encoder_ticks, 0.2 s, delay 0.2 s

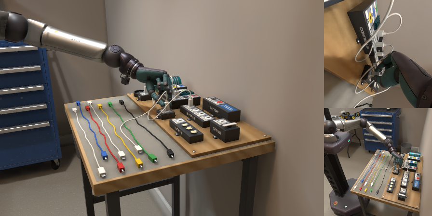R joints -64 100 -74 88 44 21 7, 629 2 873, 1 -75 -66, 99 -9 11, 1, tips 11 36 124, 16 59 126, 7 45 63, -10 43 56, -22 42 51. Torso joints 752. Base. Camera 265 -842 1190, 36 87 -34, 92 -39 -2
1324,3183,1210,3051,2547,2292,2124,1,11,36,124,16,59,126,7,45,63,-10,43,56,-22,42,51,752,0,0,2048

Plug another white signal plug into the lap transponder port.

1311,3225,1194,3046,2537,2305,2213,0,17,59,115,20,34,115,6,45,63,-10,43,55,-21,41,51,752,0,0,2048
